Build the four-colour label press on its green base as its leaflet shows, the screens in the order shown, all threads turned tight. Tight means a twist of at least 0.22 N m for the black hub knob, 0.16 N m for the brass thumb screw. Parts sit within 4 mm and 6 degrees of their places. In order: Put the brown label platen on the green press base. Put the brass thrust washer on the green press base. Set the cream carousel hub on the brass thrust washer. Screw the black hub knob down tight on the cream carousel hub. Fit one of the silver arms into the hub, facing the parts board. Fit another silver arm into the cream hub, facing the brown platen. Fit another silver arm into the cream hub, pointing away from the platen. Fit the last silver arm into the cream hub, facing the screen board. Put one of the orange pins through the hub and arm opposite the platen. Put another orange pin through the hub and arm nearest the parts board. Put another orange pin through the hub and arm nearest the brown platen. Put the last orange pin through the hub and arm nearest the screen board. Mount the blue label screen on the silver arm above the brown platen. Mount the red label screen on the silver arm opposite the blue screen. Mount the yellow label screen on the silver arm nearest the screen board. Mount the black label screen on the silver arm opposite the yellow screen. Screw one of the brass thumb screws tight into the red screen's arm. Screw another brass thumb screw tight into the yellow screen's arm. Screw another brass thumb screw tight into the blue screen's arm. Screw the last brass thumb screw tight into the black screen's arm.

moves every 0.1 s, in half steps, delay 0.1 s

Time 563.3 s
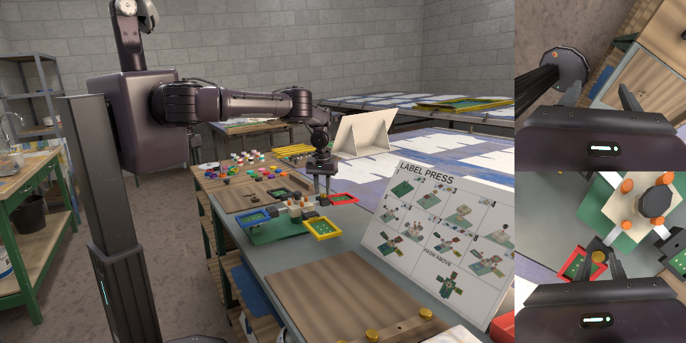C517 R553617543500600500412500548032e524524479 L419593599500600500570500571070e350502608

R511466433500480500500e514456443
R517482401500472500500e517468420
R520494384500466502500
R520500380500464502507
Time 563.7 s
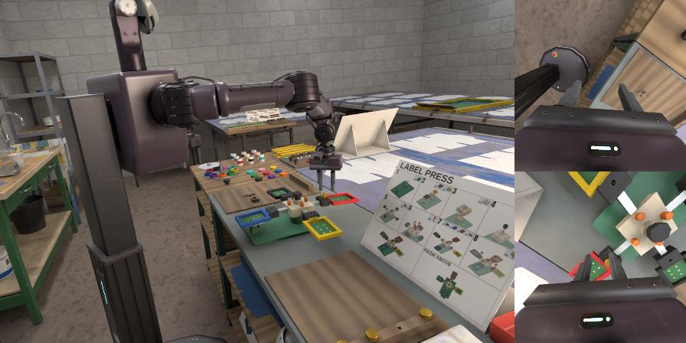C517 R556610530501600500407501536032e528515466 L419593600500600500570500571070e350502608

R520506380500464500500
R520506382500462500500
R518508383500462500500
R518510383500464500500
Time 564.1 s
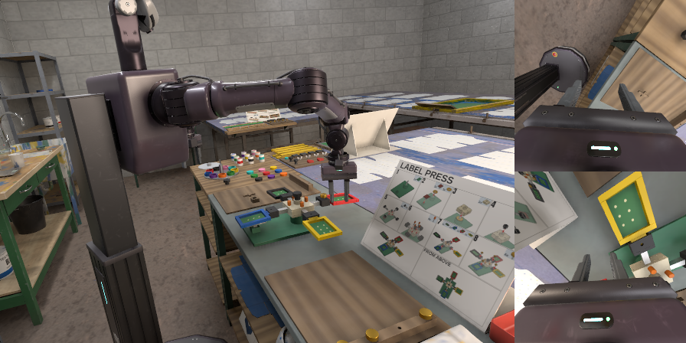C517 R561611503500600500400500508040e527513443 L419593599500600500570500571070e350502608

R520512382500464500500
R520512382500464500500e474496436
R520512384498464500500
R520512384498464500500
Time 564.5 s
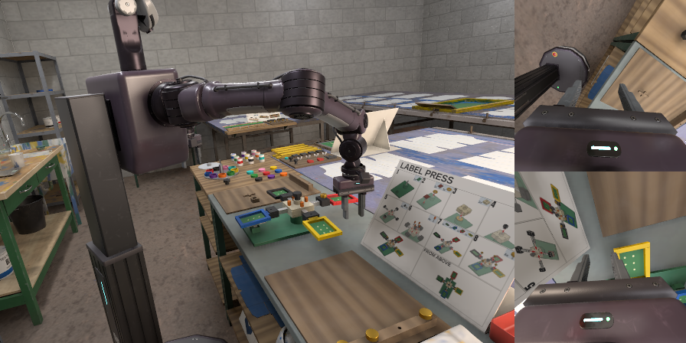C517 R565614477500600501402500480039e522513425 L419593599500600500570500571070e350502608

R520514384500462500500
R518514383500462500500
R518516383500464500500
R520516384500464498500
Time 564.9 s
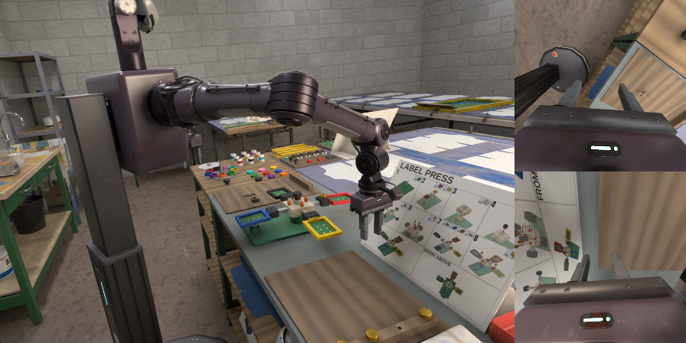C517 R571618448499600500413500450039e514515412 L419593599500600500570500571070e350501608

R520516384500464498500
R518516383498464500500
R517516385498462500500
R519514388500462498500
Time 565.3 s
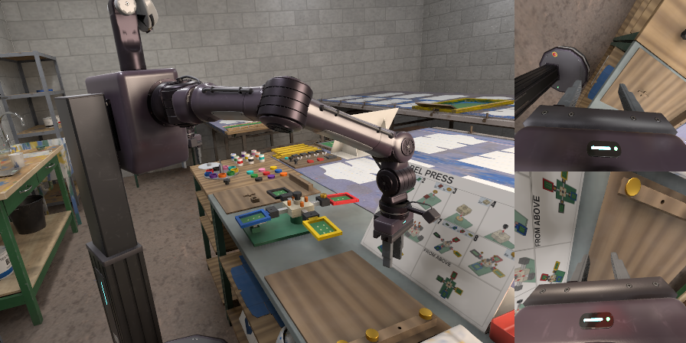C517 R575622422499600500431500428039e512517409 L419593599500600500570500571070e350501608

R518514393500466498500e508518515
R515512405498470498500
R509508433498478500500
R505504460500488500500
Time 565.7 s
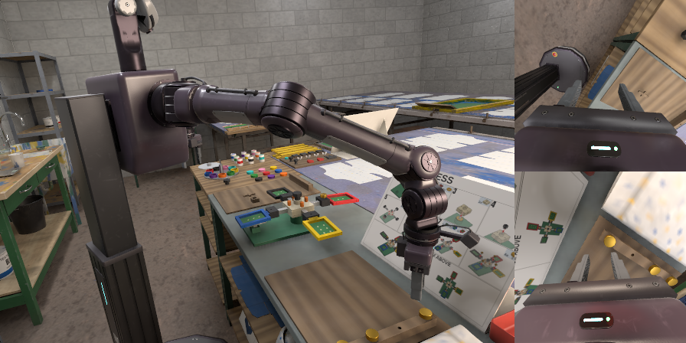C517 R579626401500600500449500414039e513519411 L419593599500600500570500571070e350502608

R500502482500494498500
hold
R498496500
hold
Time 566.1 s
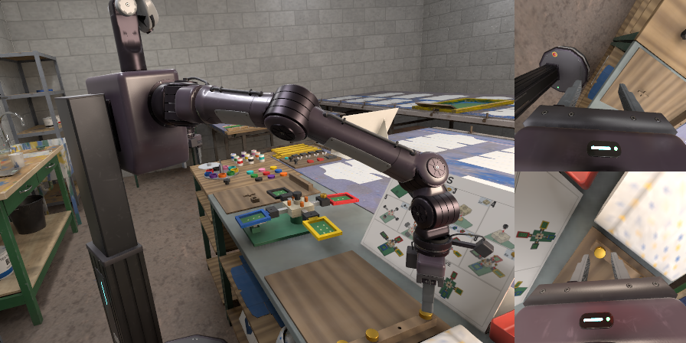C517 R580627396500600500454500411039e514521413 L419593599500600500570500571070e350502608

hold
hold
hold
R496496501
R494496503
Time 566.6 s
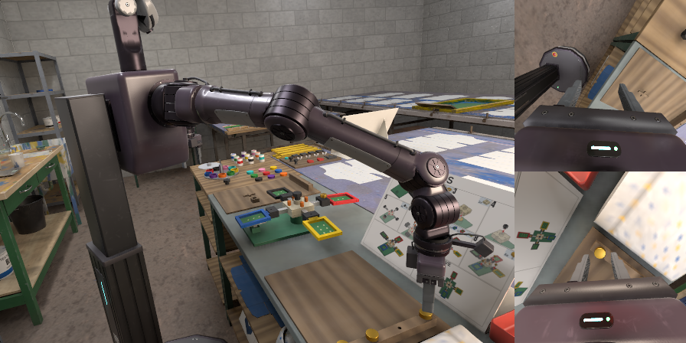C517 R580626396500600500454500411039e514521413 L419593599500600500570500571070e350502608

hold
hold
hold
R498510500500496502500
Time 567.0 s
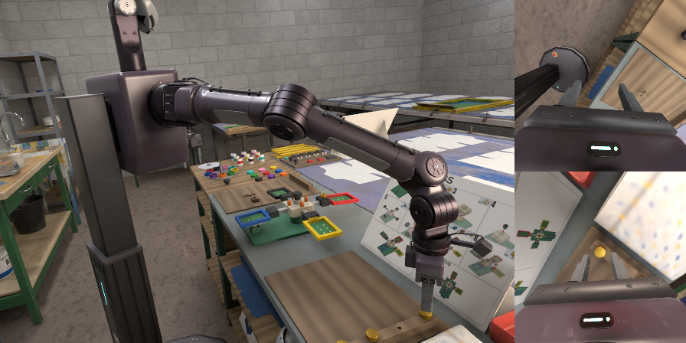C517 R580626396500600500454500411039e514521413 L419593599500600500570500571070e350502608

R498522502500492502500
R498528502
R498528500
R496522499
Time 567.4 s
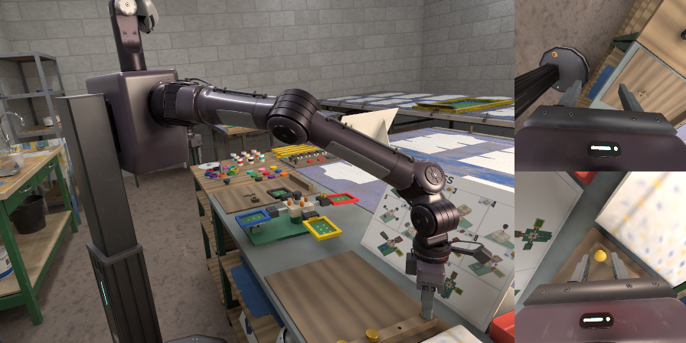C517 R580632396499600500457500410039e516523416 L419593599500600500570500571070e350502608

R496514501
hold
hold
hold
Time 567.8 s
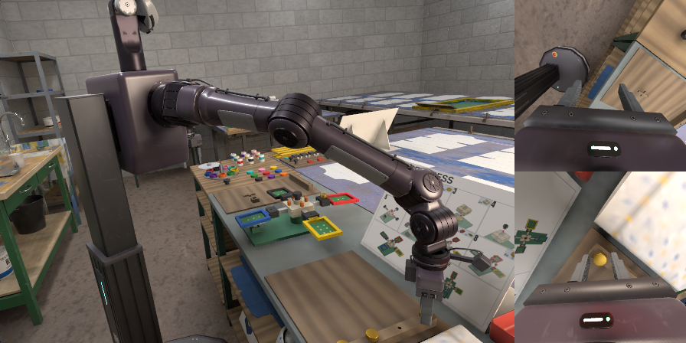C517 R580635396499600500457500410039e516525417 L419593599500600500570500571070e350502608

R498498500500500498474
hold
hold
hold
hold
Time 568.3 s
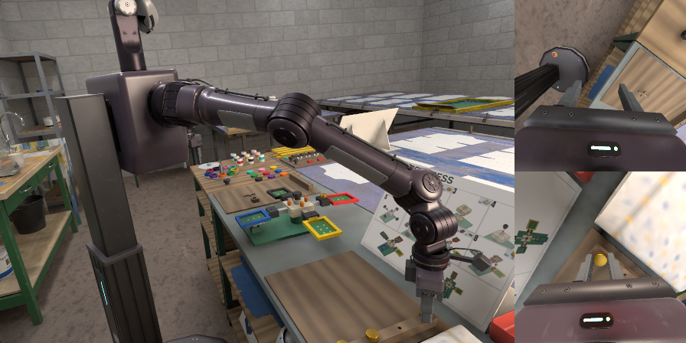C517 R580635396500600500457500410025e516525417 L419593599500600500570500571070e350502608

hold
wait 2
R496482499
R496462499
R498436502500498500500
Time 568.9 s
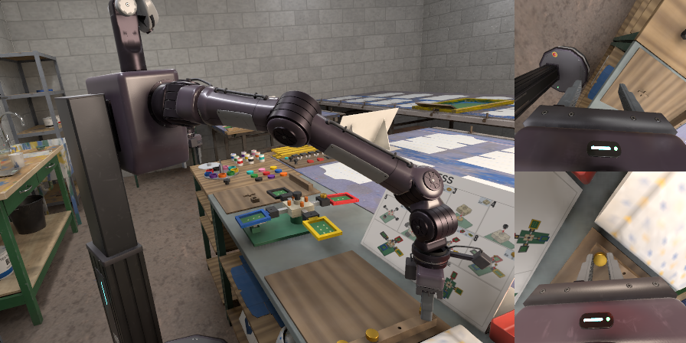C517 R580632396500600500457500410024e516524416 L419593599500600500570500571070e350502608

R495416507500494500500
R481418534500474502500
R469432566500450502500
R461452592500430500500
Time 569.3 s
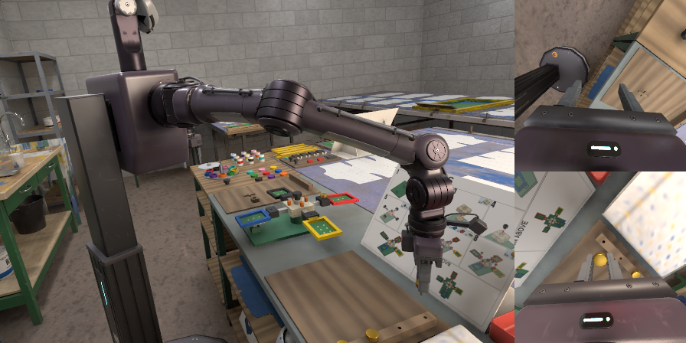C517 R578616401500600500471500404024e511518408 L419593599500600500570500571070e350502608

R455468607500418500500
R454480615500412500500
R454488615500410500500
R452494615500410500500
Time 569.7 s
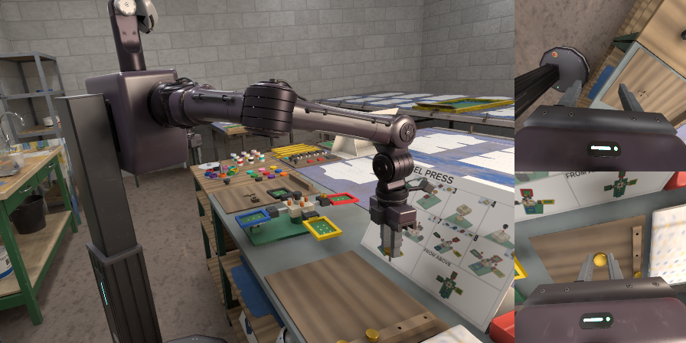C517 R569610425501600499533499406024e504517401 L419593599500600500570500571070e350502608

R452498615500412500500
R452500615500412500500
R452500615502412500500
R452502615502412500500
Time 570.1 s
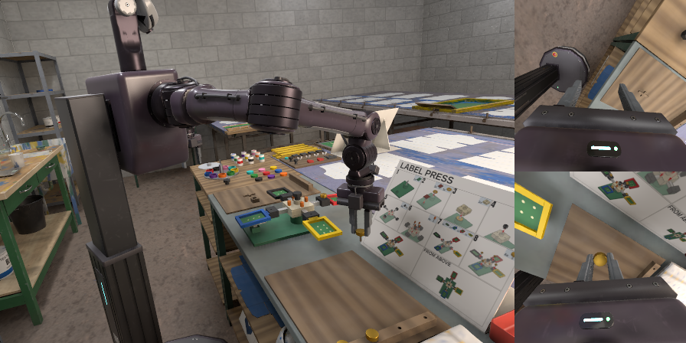C517 R559610450501600499586499448024e506516403 L419593599500600500570500571070e350502608

R452504615502412500500
R452504615502412500500
R453504613502412500500e548492565
R453504613502412500500e546492575
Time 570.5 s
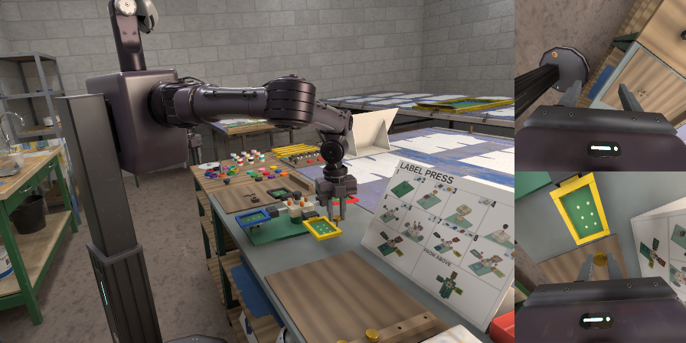C517 R549612476501600501599499514024e514516413 L419593599500600500570500571070e350502608

R455502611502412498500e543494583
R456502605500418498500e537494586
R461502594500428500500e533494583
R471500567502448500500e518500565
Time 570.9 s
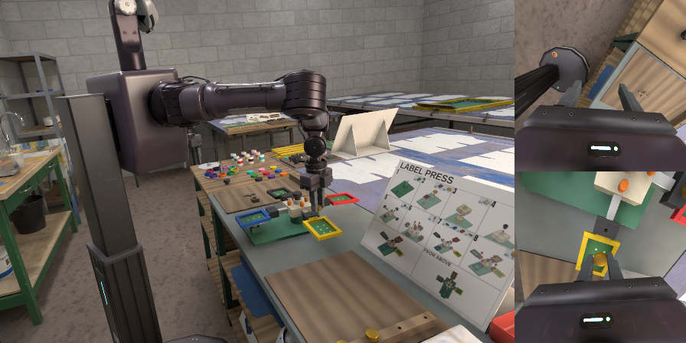C517 R539613500500600502570498572024e524514430 L419593599500600500570500571070e350501608

R481498540502468500500e511496538
R490498517502484500500
hold
hold
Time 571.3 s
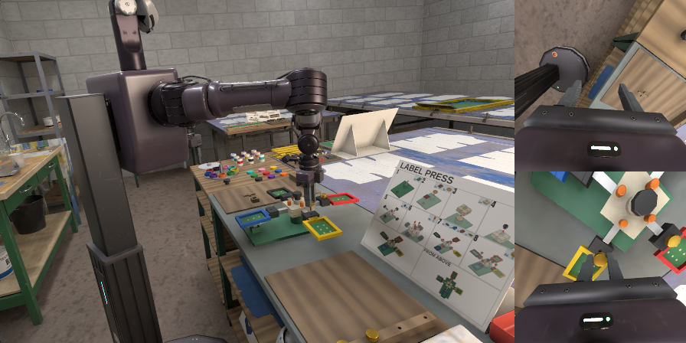C517 R536613508500600503552498585024e526514439 L419593599500600500570500571070e350502608

hold
R498498500
R498498500
R498500500498500500500
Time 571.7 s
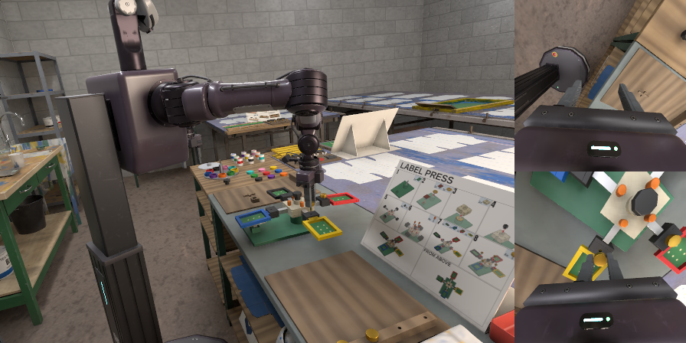C517 R536613508500600503553498585024e526514439 L419593599500600500570500571070e350502608

R498506498496500499500
R498510498496500499500
R498510498
R498512500
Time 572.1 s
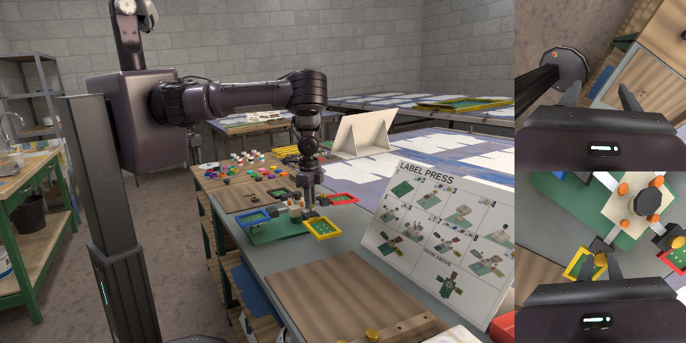C517 R536615508500600500553500585024e527514441 L419593599500600500570500571070e350502608

R500518500
R500520498
R500516498
R500508500500526500500
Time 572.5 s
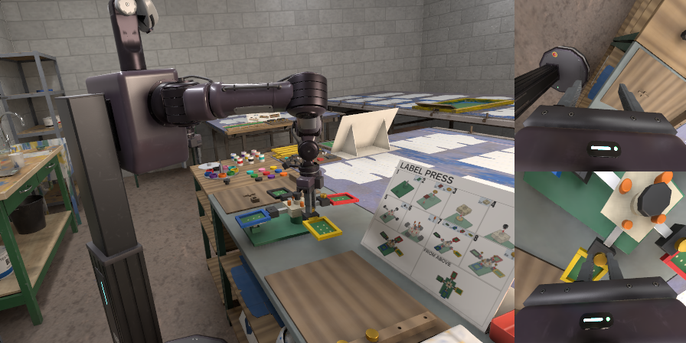C517 R536619508500600500553500585024e527516443 L419593599500600500570500571070e350502608

R498502500500574500500
R498500500500606500500
R498500500500616500500
R498500498500618500500
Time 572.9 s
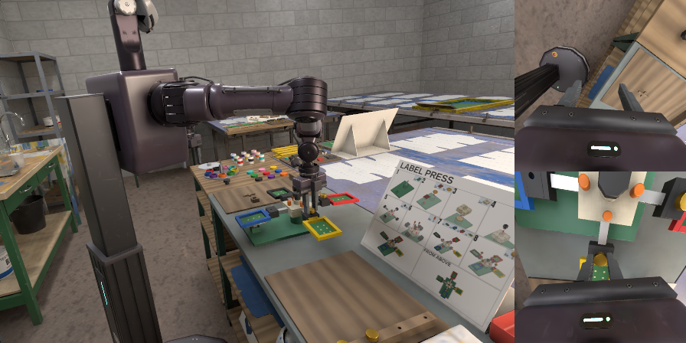C517 R536619508500600500591500541024e527518442 L419593599500600500570500571070e350502608

R498500498500618500500e500512502
R498500500500616500500
R498500500500616500500
R498500500500616500500
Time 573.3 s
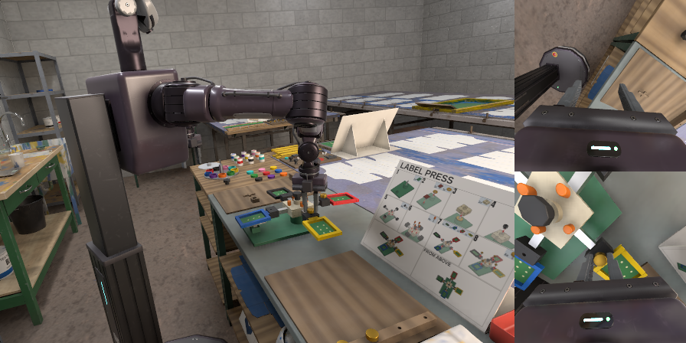C517 R536619508500600500589500454024e527521441 L419593599500600500570500571070e350502608

R500500500500616498500e500508502
R500500500500616498500
R498500500498616500500
R498500500498616500500
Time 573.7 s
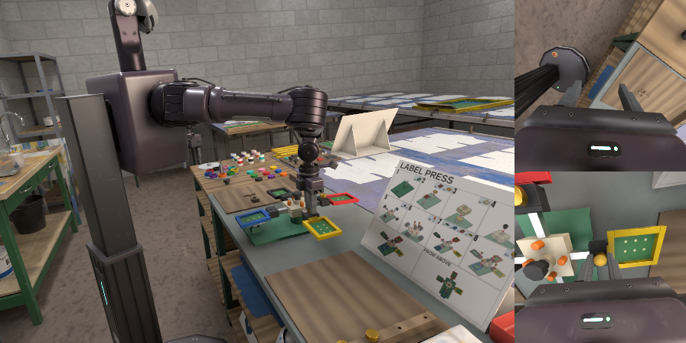C517 R536619508500600501520501402024e526523440 L419593599500600500570500571070e350502608

R498500500500616500500
R498500500500618500500e499508504
R498500500500618500500
R498500500500616500500
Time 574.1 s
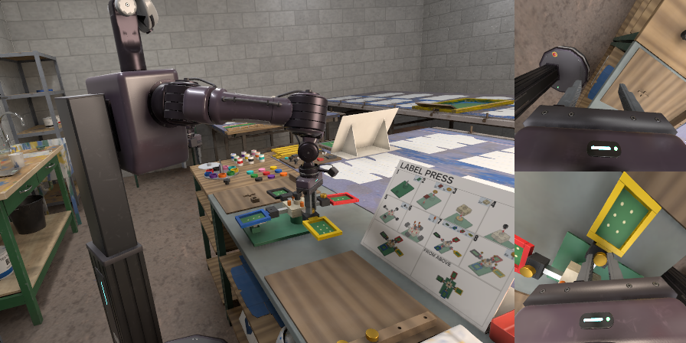C517 R536619508500600500435500424024e526526440 L419593599500600500570500571070e350502608

R498500502500616500500
R498498502500618500500
R498498502500616500500e500506502
R498500502500616500500
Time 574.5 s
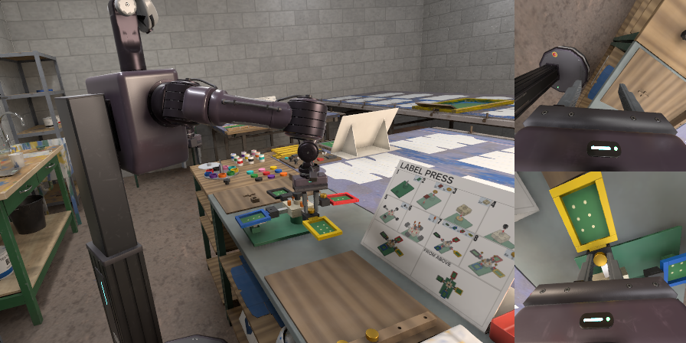C517 R536619508500600500400500503024e525529439 L419593599500600500570500571070e350502608

R500500502500618498500e501498504
R500500500500590498500
R500500500500542498500
hold
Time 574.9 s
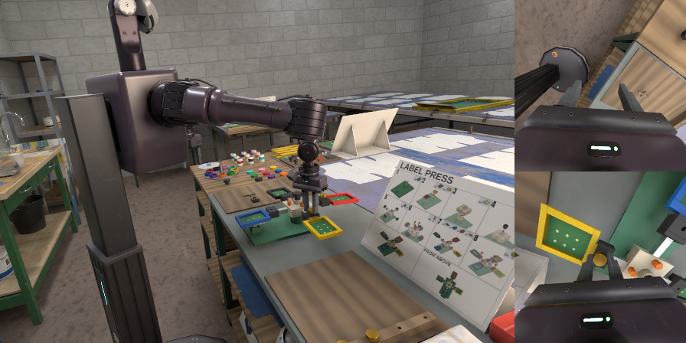C517 R536619508500600500428500569024e525528439 L419593599500600500570500571070e350502608

hold
R498500500500500500510
R498500500500500500509
hold
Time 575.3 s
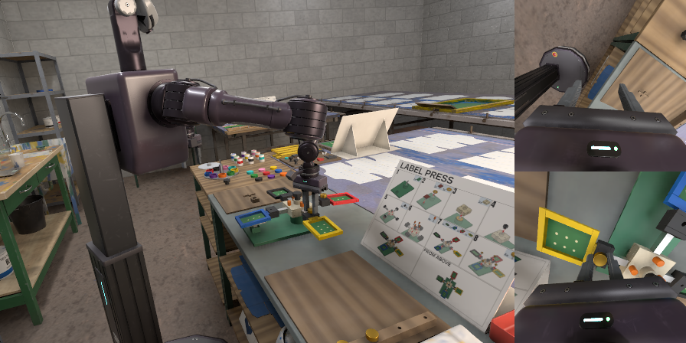C517 R536619508500600500429500571025e525529439 L419593599500600500570500571070e350502608

hold
R498498498500490498500
R498498498500452500500e503490506
R500498498500410500500
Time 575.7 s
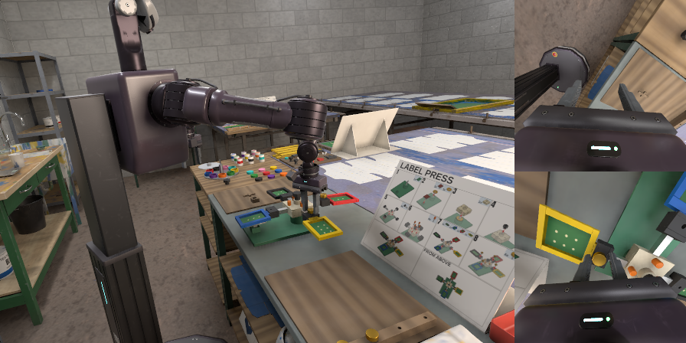C517 R536620508500600500424500564033e525529439 L419593599500600500570500571070e350502608

R500500500500392500500
R498500500500388500500
R498500498500388500500
R498500498500390500500e503486504
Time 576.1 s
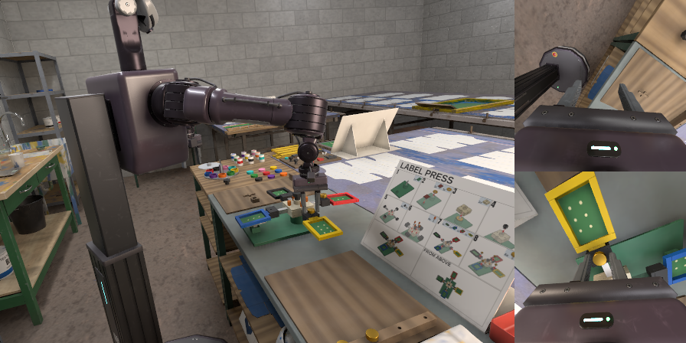C517 R536620509500600500401500488033e526527440 L419593599500600500570500571070e350502608

R498500498500390500500
R498498500502388500500
R498500498500388500500
R498500498500388498500
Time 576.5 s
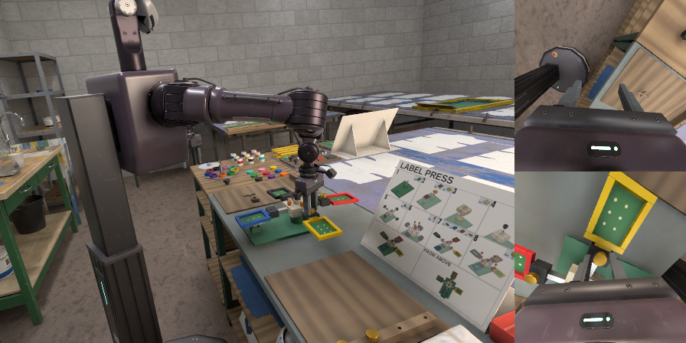C517 R536620508500600500444500417033e526524440 L419593599500600500570500571070e350502608

R498500500500388500500e503486506
R498498500500388500500
R500498500500388500500
R498500498502390500500
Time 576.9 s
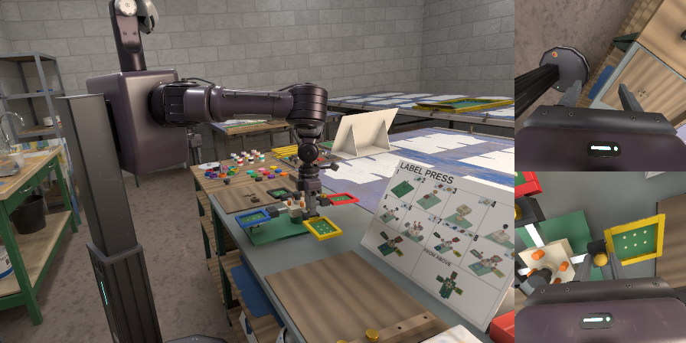C517 R536620509500600500536500407033e527521442 L419593599500600500570500571070e350502608

R498500498502390500500e503484508
R498498498500390500500
R498498500500388500500
R498500498500388500500
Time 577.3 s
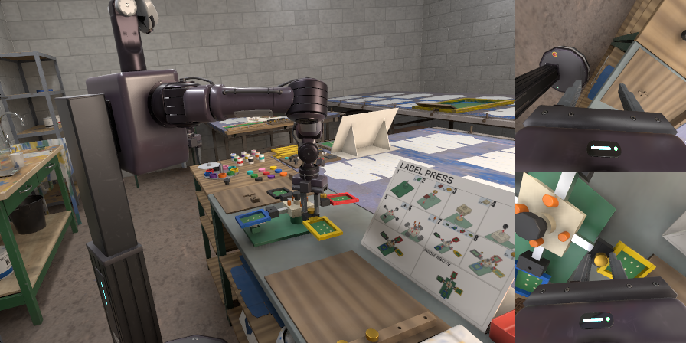C517 R536620508500600500590500456033e527519442 L419593599500600500570500571070e350502608

R500500498500388500500
R498500498500390500500e502484512
R498500500502390500500
R498500500500396500480
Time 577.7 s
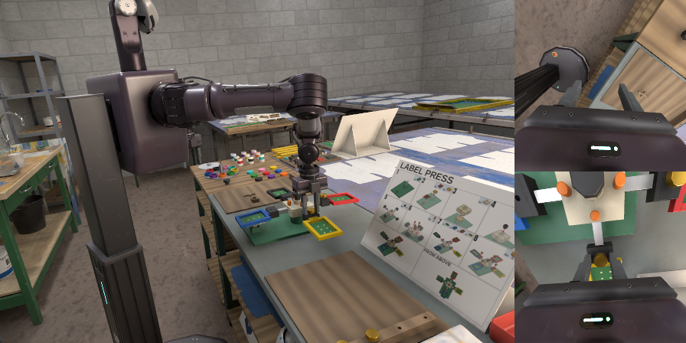C517 R536621508500600500592500539033e527516444 L419593599500600500570500571070e350502608

R498500498500436500500
R500498498500478500500
hold
R498498498500508500500
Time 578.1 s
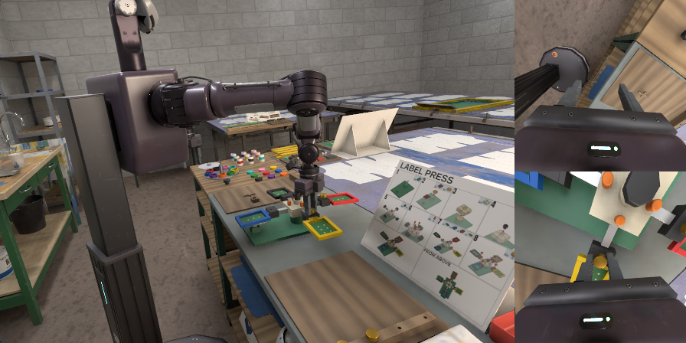C517 R536621509500600500570500572025e527515445 L419593599500600500570500571070e350502608

R498498498500550500500
R498498498500596500500
R500498498500614500500e500514500
R500498498500616498500
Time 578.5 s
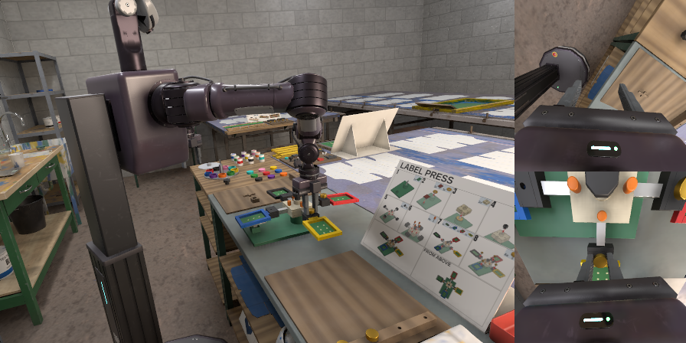C517 R536621508499600500595501530024e527516444 L419593599500600500570500571070e350502608

R498498498500616498500
R498498498500616500500
R500500498500616500500e500512502
R500500498500618500500
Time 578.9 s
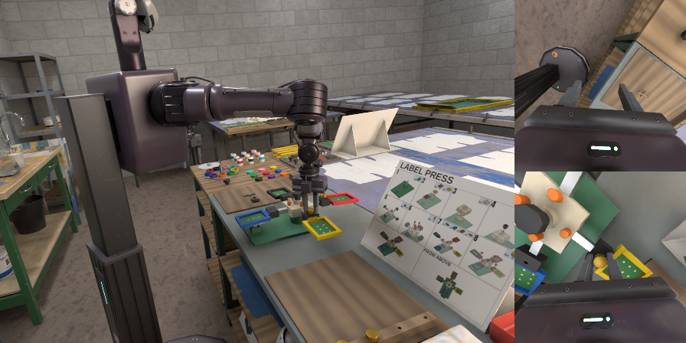C517 R536621508499600500583501445024e527520442 L419593599500600500570500571070e350502608

R498500500498618500500
R498500500498616500500
R498500500498616498500e500508502
R498500500498616498500
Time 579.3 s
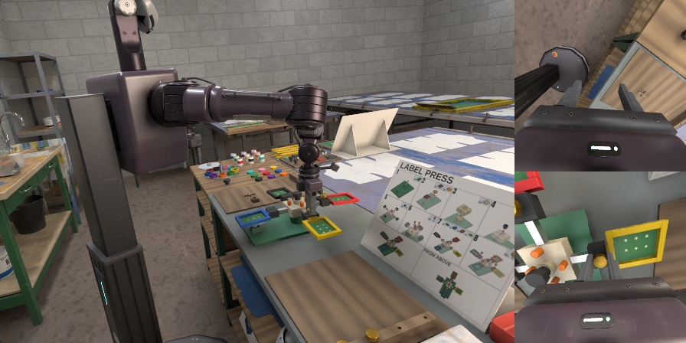C517 R536621508499600500509500400024e526522441 L419593599500600500570500571070e350502608

R498500500500616500500
R496500499500616500500
R498498502500618500500e500508502
R498498502500618500500
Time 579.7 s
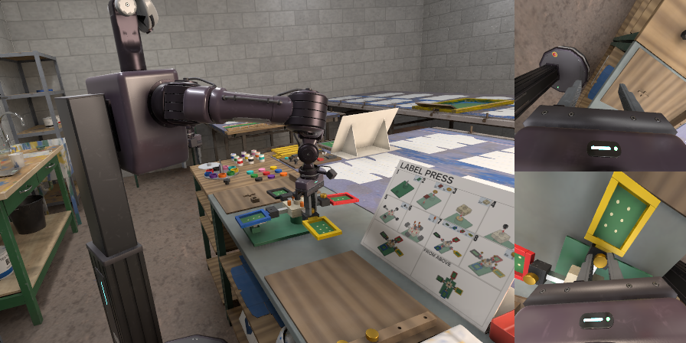C517 R536621508500600500428500431024e526525440 L419593599500600500570500571070e350502608

R498498502500616500500
R498498502502616500500
R498498502502616500500e499508504
R498498502500616500500
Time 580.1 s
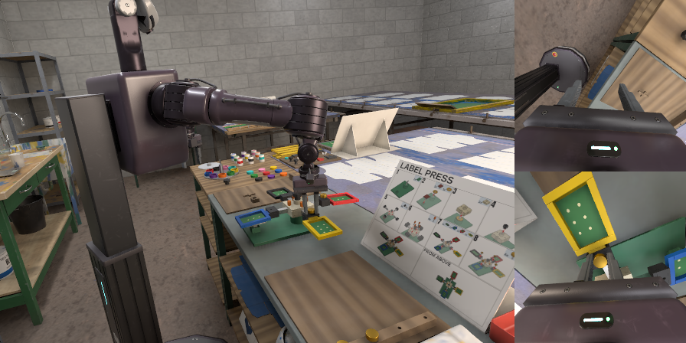C517 R536621508500600500401500514024e525527440 L419593599500600500570500571070e350502608

R500498502500618500500
R500500502500610500510
R498500502500566498508
R498500500500522498500
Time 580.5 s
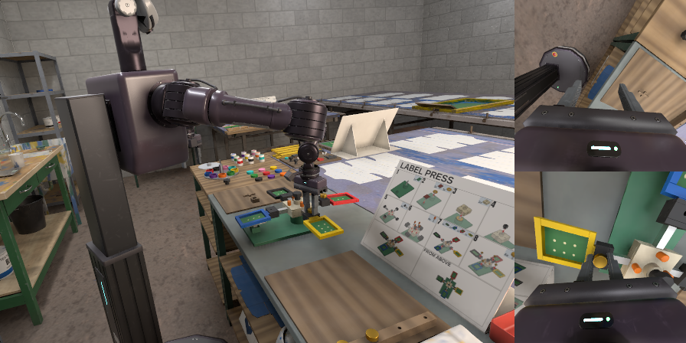C517 R536621508500600499442500582024e525529440 L419593599500600500570500571070e350502608

hold
hold
hold
hold
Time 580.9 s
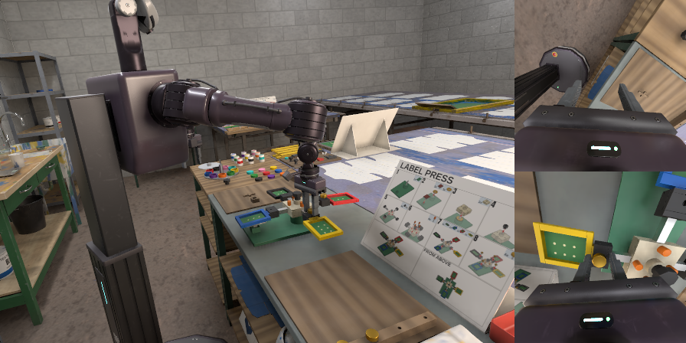C517 R536621509500600500446500584032e525530440 L419593599500600500570500571070e350502608

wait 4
R500498498
R501498496
hold
hold
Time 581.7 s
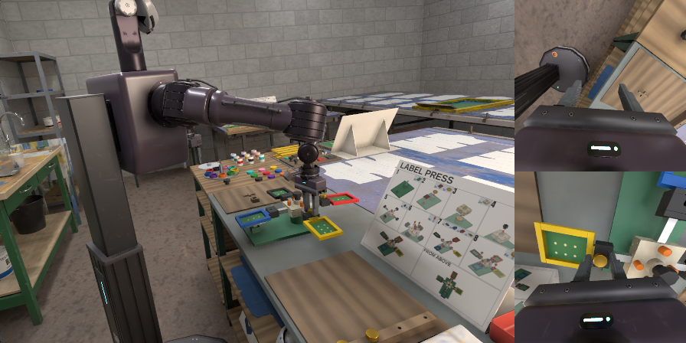C517 R537621508500600500446501584032e525530439 L419593599500600500570500571070e350502608

hold
R498500500500452500500
R498500500500404500500e503488504
R498498498500388500500
R498498498500386500500
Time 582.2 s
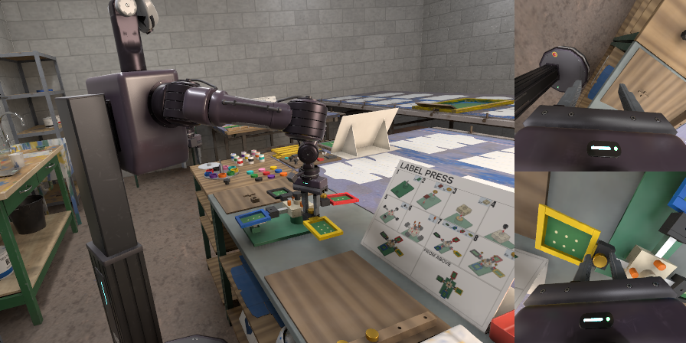C517 R536621508500600500419500559032e525529440 L419593599500600500570500571070e350502608

R498498498500386500500
R500498498500386500500e503486504
R498498500500386500500
R498498500500388500500
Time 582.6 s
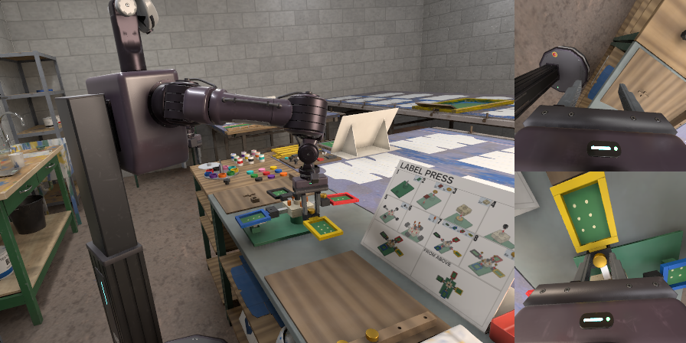C517 R537621508500600500406500466032e526525440 L419593599500600500570500571070e350502608

R498498500500386500500
R498500498500386500500e503486506
R498500498500388500500
R498498500500388500500
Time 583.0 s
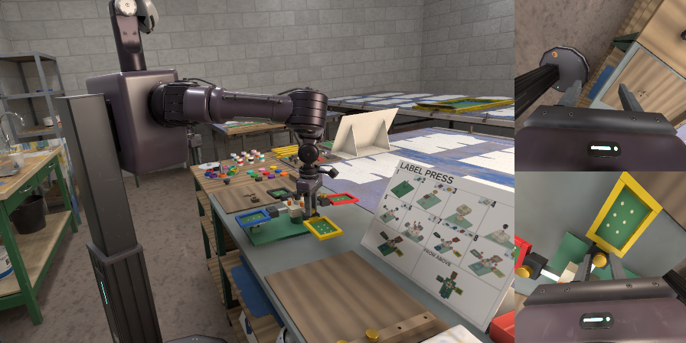C517 R537621508500600500456500410032e526524441 L419593599500600500570500571070e350502608

R498498500500386500500
R498498500502386500500
R498498500502386500500e503486508
R498498498500386500500
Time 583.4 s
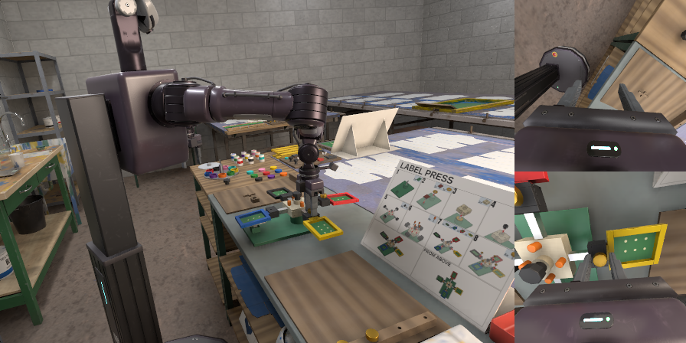C517 R536621508500600500540500409032e526522441 L419593599500600500570500571070e350502608

R500498498500388500500
R500500498500388500500
R498498498500386500500e503484510
R498498498500386500500
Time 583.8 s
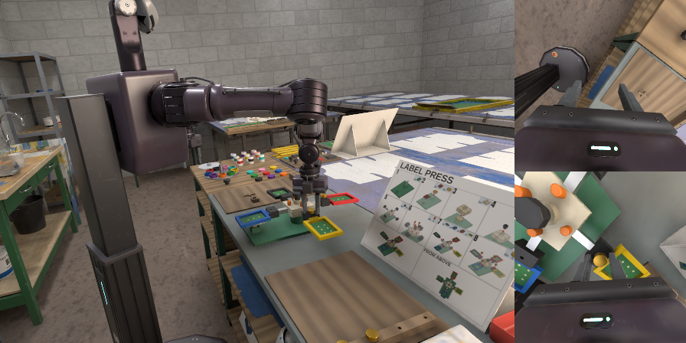C517 R537621508500600500598500483032e527518443 L419593599500600500570500571070e350502608

R498498500502386500500
R498500498500388500500
R498500498500388500500e502484514
R500498500500394500481
